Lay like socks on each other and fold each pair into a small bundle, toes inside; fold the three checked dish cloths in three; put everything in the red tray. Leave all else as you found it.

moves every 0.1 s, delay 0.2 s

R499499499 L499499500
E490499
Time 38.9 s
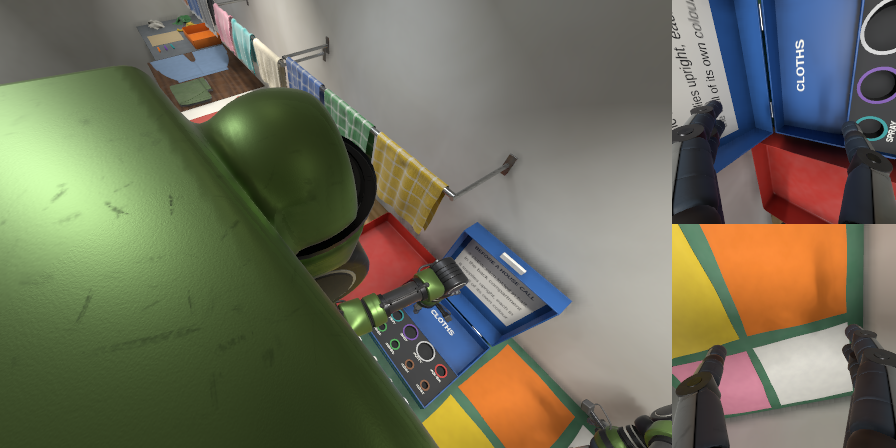C555 R653717236500600500592500538126t500425646i512574647m488574647e594630211 L583717326544588518419548467126t500575645i512426647m488426647e493658289 E567555

E466495
E432490
R498499500 E399486
E376483
E369482
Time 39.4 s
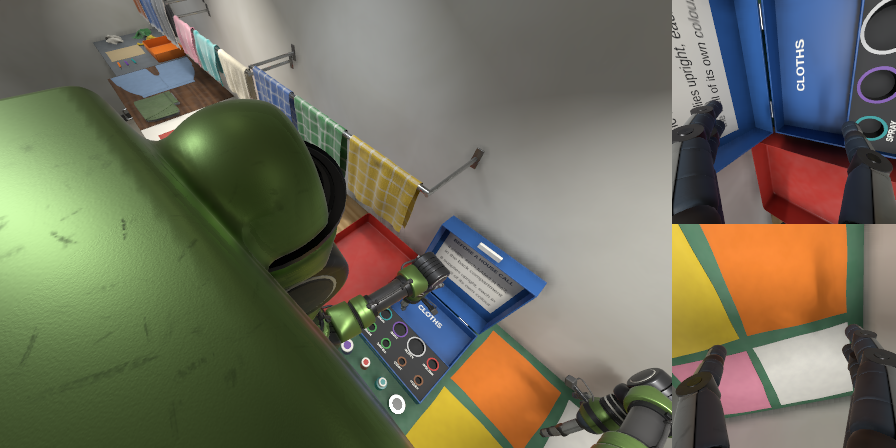C554 R650717259500600500585500552126t500425646i512574647m488574647e596630226 L568717338541588525425548454126t500575645i512426647m488426647e484658287 E558553

E379483
E406487
E442492
hold
hold
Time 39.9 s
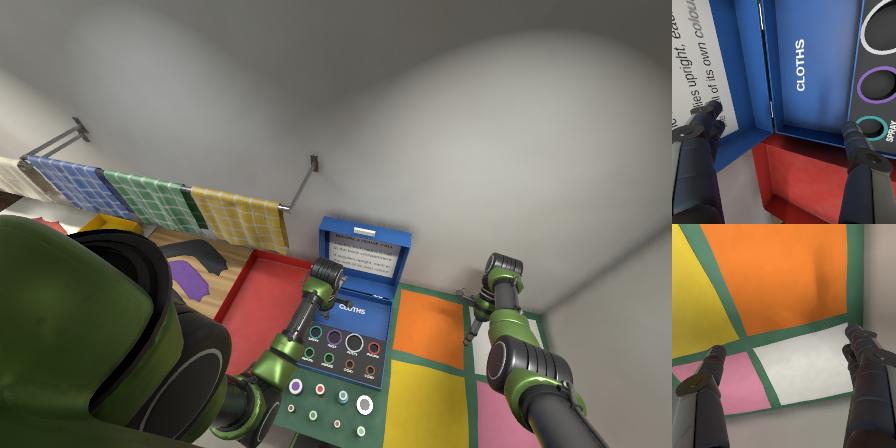C549 R608719338500600500540500592126t500425646i512574647m488574647e583632280 L496718356519588544464548420126t500575645i512426647m488426647e456660266 E524549

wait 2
L500500499
hold
E497503
E480521
E454548
E430573
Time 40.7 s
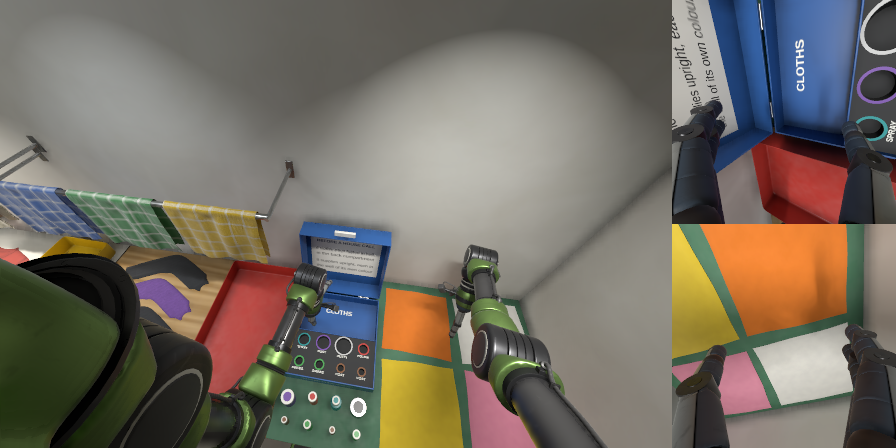C548 R601719345500600500534500594126t500425646i512574647m488574647e580632285 L488719355517588545470548418126t500575645i512426647m488426647e454660263 E520548

E424579
E441561
hold
hold
hold
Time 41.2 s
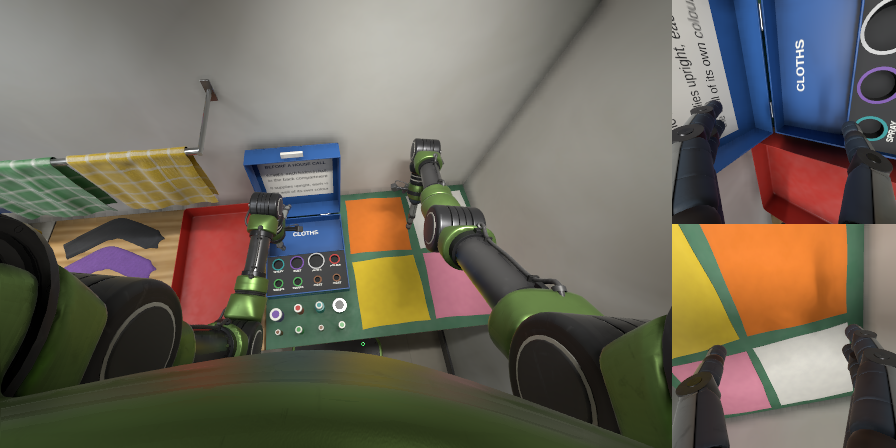C566 R564714374500600500505500600126t500425646i512574647m488574647e560627311 L452714351503588548495548412126t500575645i512426647m488426647e447655253 E503566

hold
hold
hold
R502504499507500501500 L494496494502500499500
R505509500514500501500 L488492490504500499500
R507512498520500502500 L483490487505500499500
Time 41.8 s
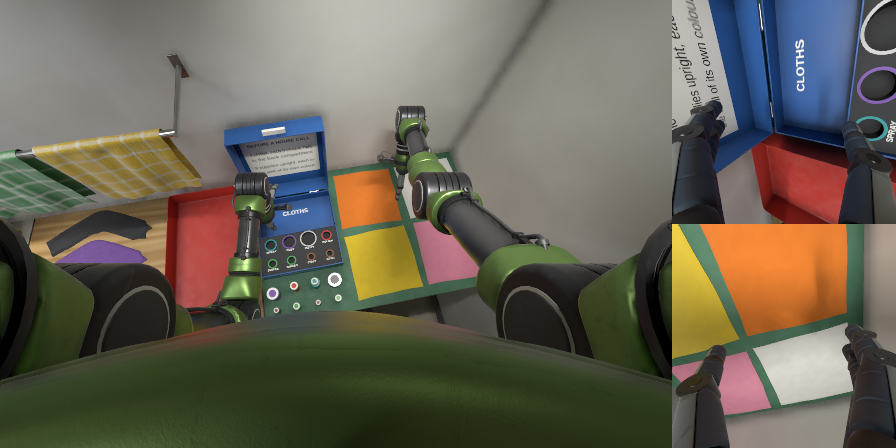C569 R557713378500600500500500600126t500425646i512574647m488574647e556626314 L446713349500588548499548412126t500575645i512426647m488426647e446654251 E500569

R509508497521501501500 L482489486505500499500
R510504494521501501500 L482489487505500499500
R512500492520501501500 L482490487505500499500
R514497487519500501500 L483490488505500499500
R515494482517500501500 L484490487505500499500
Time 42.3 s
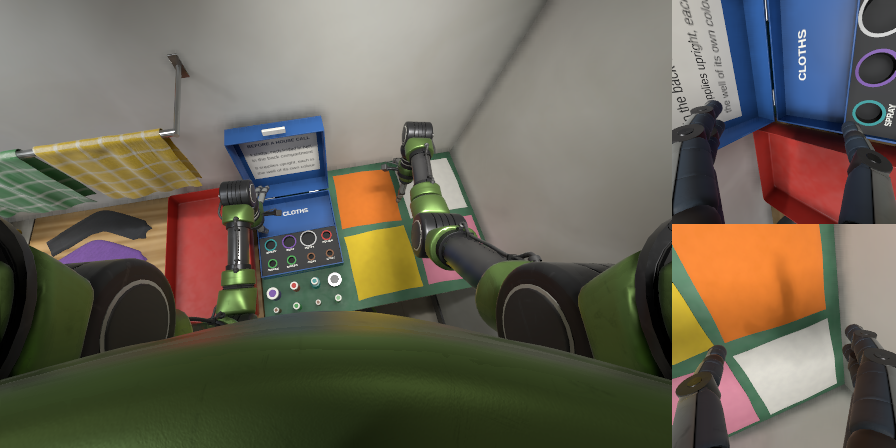C569 R560717378498596528501472596126t500425646i512574647m488574647e558640297 L439709344502584554500554416126t500575645i512426647m488426647e446654244 E500569

R517490476516500501500 L485489487505500500500
R519487471515500501500 L485488486505499500500
R521484466514500500500 L485487485505499500500
R521483462513500500500 L485487485505500500500
R521481459512500499500 L486487485505500501500
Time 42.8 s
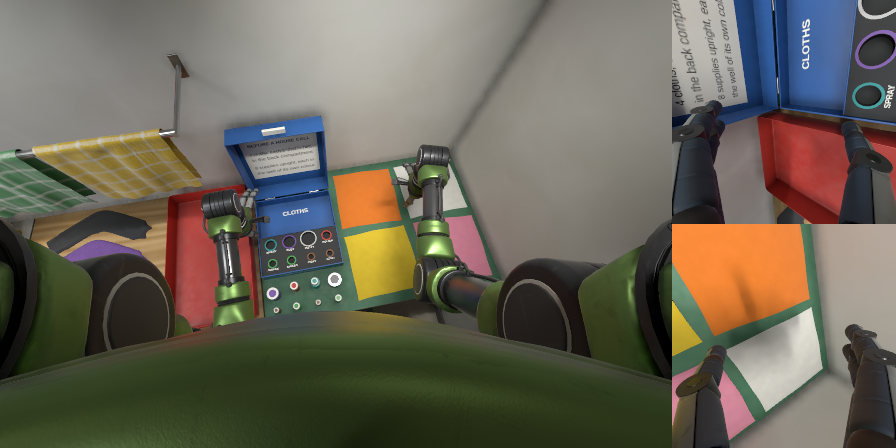C569 R567713370497586550502450586126t500425646i512574647m488574647e559650274 L432704339503580560501560420126t500575645i512426647m488426647e448653236 E500569

R521480455511501499500 L487487486505500501500
R520478451509501499500 L488486485505500501500
R518477448508500498500 L488485485505500501500
R516475445507500498500 L489485484505500502500
R513473444507500498500 L489485484505500502500
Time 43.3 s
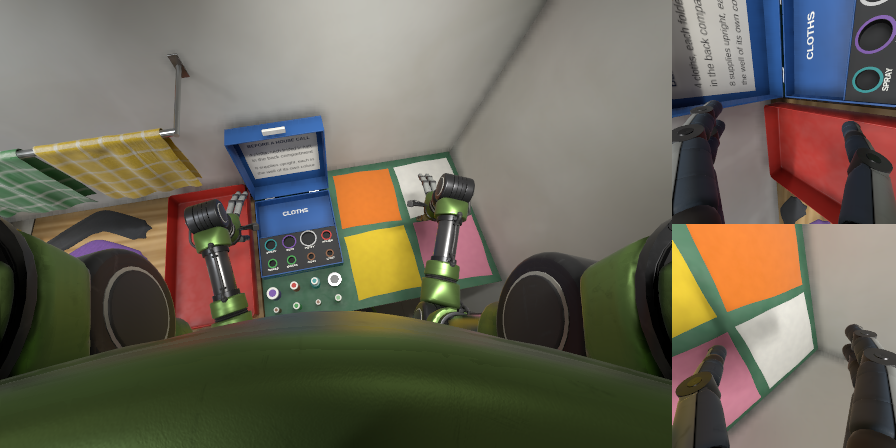C569 R576704352498577564502436577126t500425646i512574647m488574647e556654249 L426698334503575566501566425126t500575645i512426647m488426647e452652230 E500569

R510471443506500498500 L490485484504500502500
R507470446505500498500 L490485485504500502500
R504478462503500498500 L493489489
hold
hold
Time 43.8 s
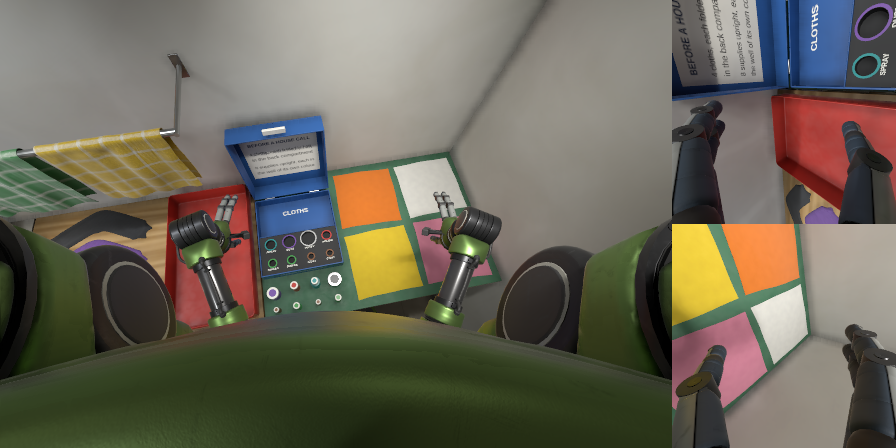C569 R581692329499571571500429571126t500425646i512574647m488574647e546651226 L422692328501571571499571429126t500575645i512426647m488426647e457650224 E500569

hold
hold
hold
hold
R500500498
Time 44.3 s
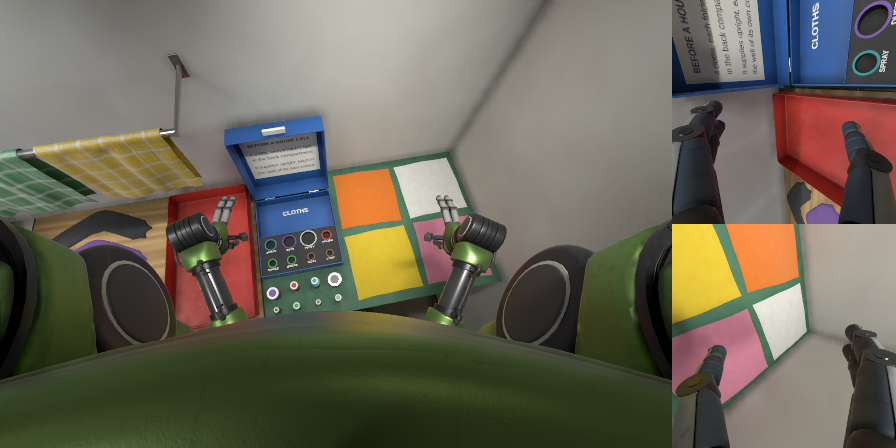C569 R581691326500570571499429570126t500425646i512574647m488574647e543649222 L421691327500571571498571429126t500575645i512426647m488426647e459649222 E500569

R500500497
R500500498 L500499499
hold
hold
L500500499
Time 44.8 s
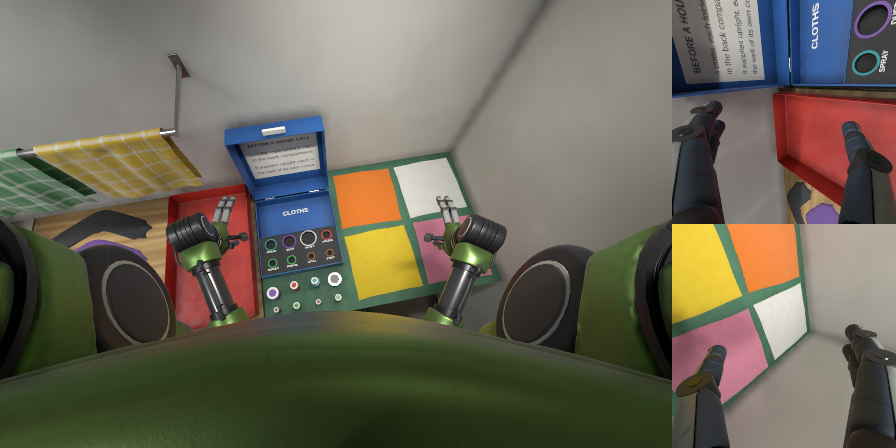C569 R581691326500570571499429570126t500425646i512574647m488574647e543649222 L421691327500570571498571430126t500575645i512426647m488426647e459649223 E500569

hold
B497501502
B486503507
B472506515
L499498495501500500500 B457508522
B447510527
L498498493 B440511530
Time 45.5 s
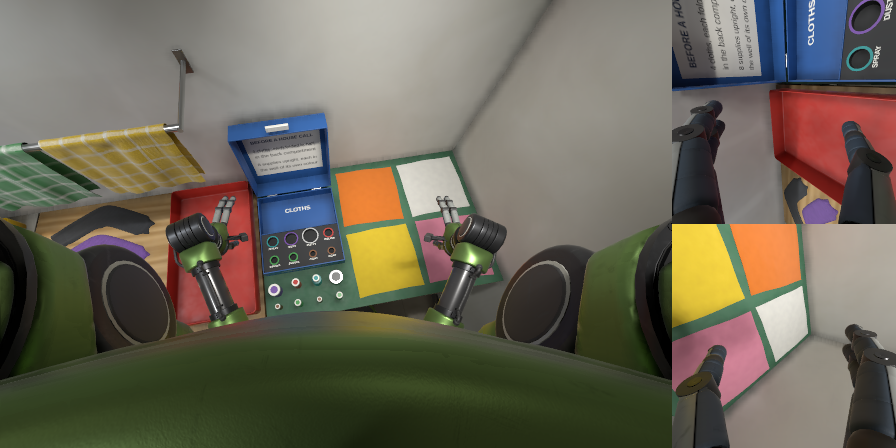C569 R581691324500571571499429571126t500425646i512574647m488574647e542649218 L421691325500571570498570429126t500575645i512426647m488426647e458649219 E500569

B439511532
B442511530
B451509526
B462507520
B476504514
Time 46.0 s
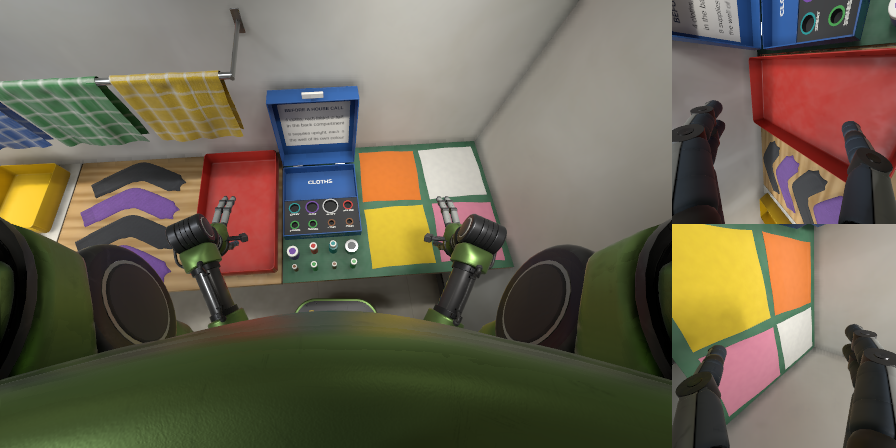C569 R582690327500570572499428570126t500425646i512574647m488574647e544649224 L422691327501570572499572430126t500575645i512426647m488426647e460649224 E500569

hold
hold
hold
hold
hold
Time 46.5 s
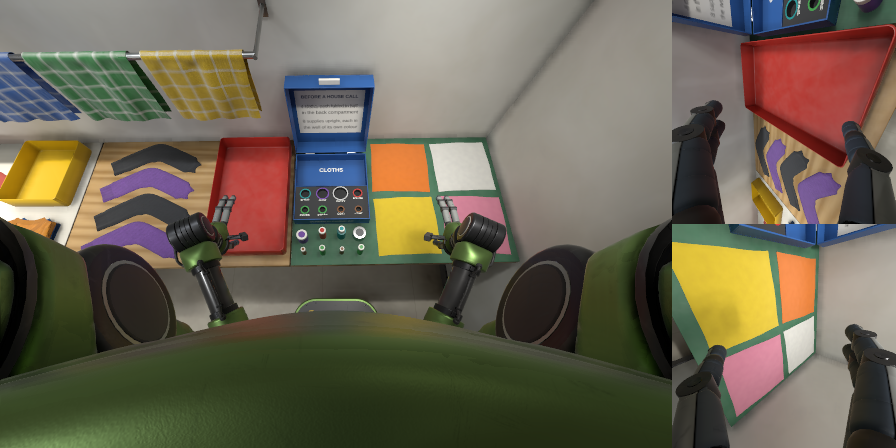C569 R582691327500570571499429570126t500425646i512574647m488574647e543649224 L422691328500570571498571430126t500575645i512426647m488426647e459649225 E500569

hold
hold
hold
hold
hold
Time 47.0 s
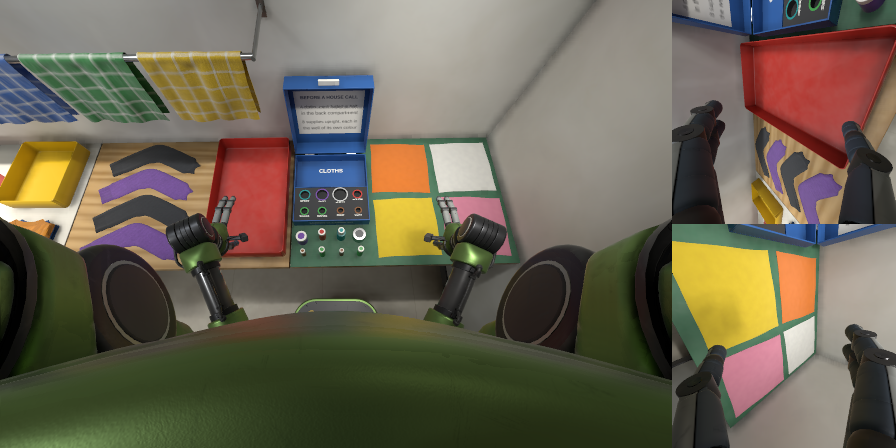C569 R581691326500570571499429570126t500425646i512574647m488574647e543649222 L421691327500570571498571430126t500575645i512426647m488426647e459649223 E500569

hold
B501503500
B501508500
B502514500
B504520500
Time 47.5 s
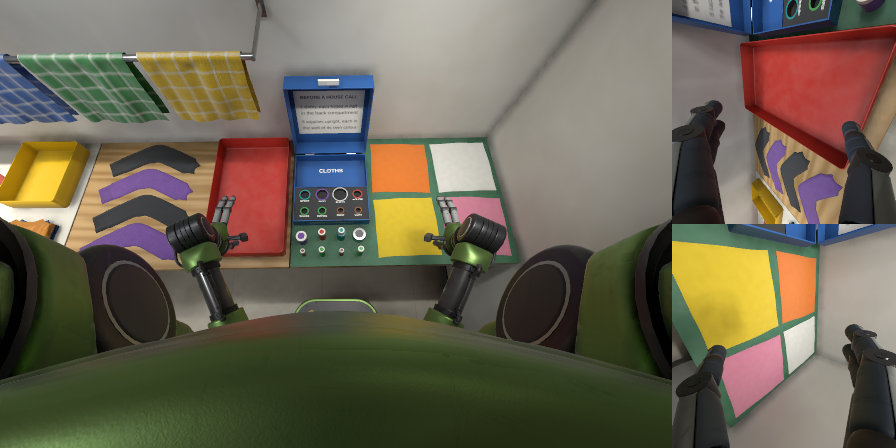C569 R581691326500570571499429570126t500425646i512574647m488574647e542649222 L421691326500570571498571430126t500575645i512426647m488426647e459649222 E500569

B505526500
B506531500
B507536499
B509541499
B509545499
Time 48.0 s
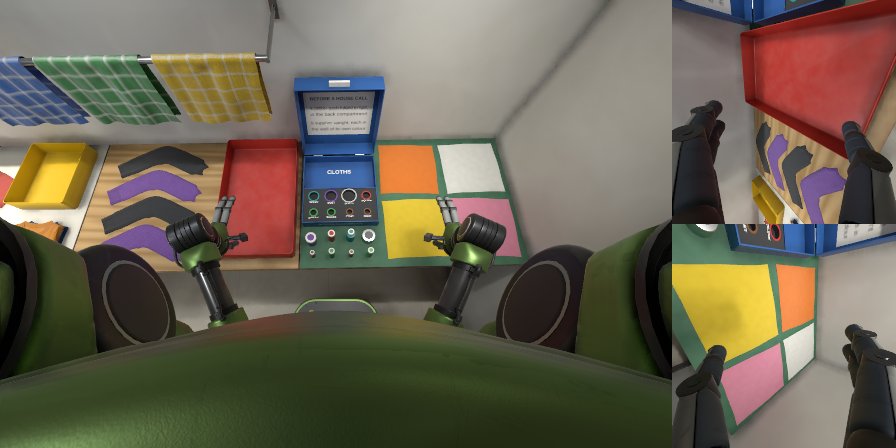C569 R581691326500570571499429570126t500425646i512574647m488574647e542649222 L421691327500570571498571430126t500575645i512426647m488426647e458649223 E500569

B510549500
B510554500
B511558500
B512561499
B513564499
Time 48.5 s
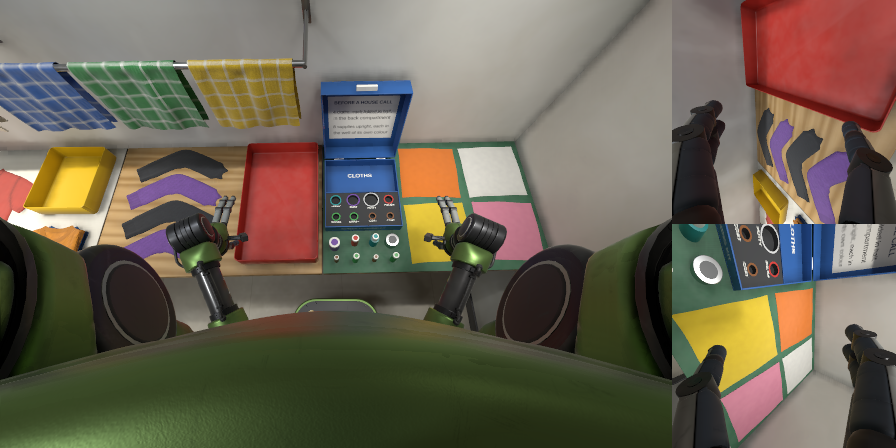C569 R581691326500570571499429570126t500425646i512574647m488574647e542649222 L421691327500570571498571430126t500575645i512426647m488426647e458649223 E500569

B513567499
B513569500
B514571500
B514572499
B515573499
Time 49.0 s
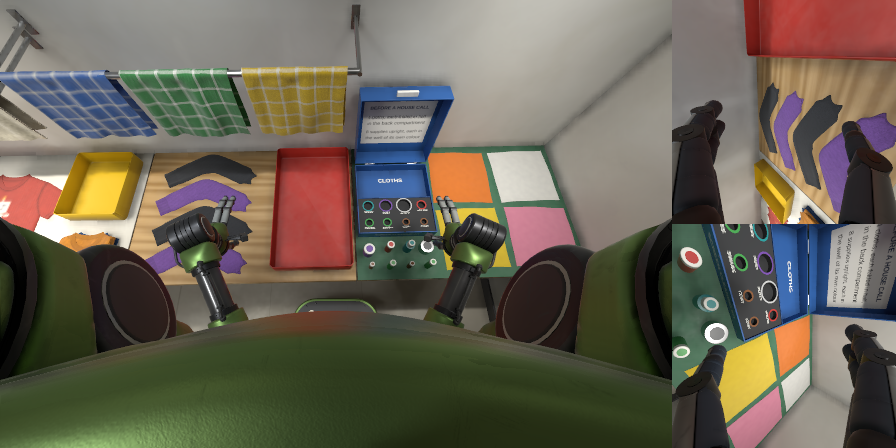C569 R581691326500570571499429570126t500425646i512574647m488574647e542649222 L421691327500570571498571430126t500575645i512426647m488426647e459649222 E500569

B515574499
B515574499
B514573499
B514572500
B514571500
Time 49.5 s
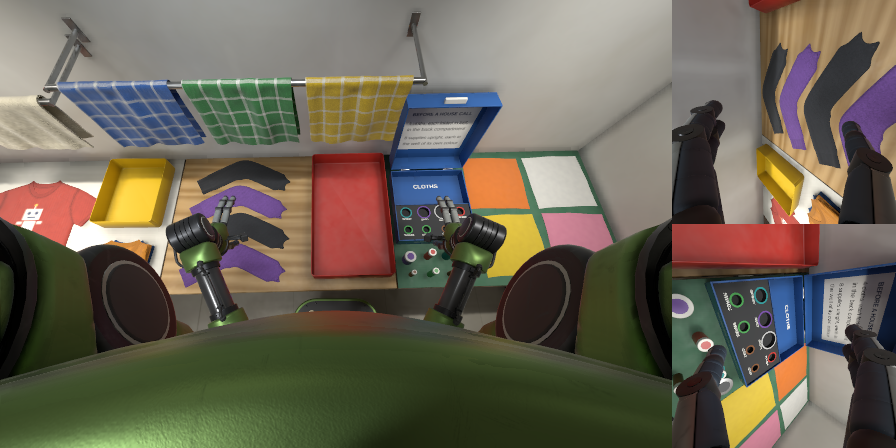C569 R581691326500570571499429570126t500425646i512574647m488574647e543649222 L421691327500570571498571430126t500575645i512426647m488426647e459649222 E500569

B514570499
B513568499
B512565499
B512561500
B512558499
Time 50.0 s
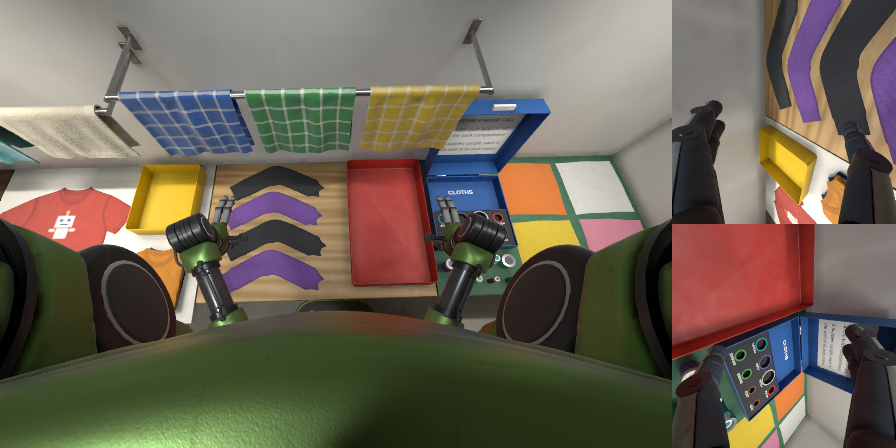C569 R581691326500570571499429570126t500425646i512574647m488574647e543649222 L421691327500570571498571430126t500575645i512426647m488426647e459649222 E500569

B511555499
B510551499
B509546500
B508541500
B507537500
